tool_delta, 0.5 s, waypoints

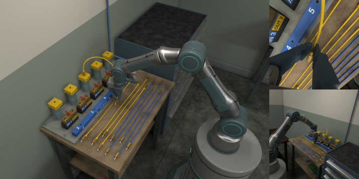R -67 1005 963, -6 99 16, 98 8 -16, 8. Base. Camera 1051, 2 70 71, 100 -3 0

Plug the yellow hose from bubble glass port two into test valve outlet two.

R496494492500504498492 B500500500
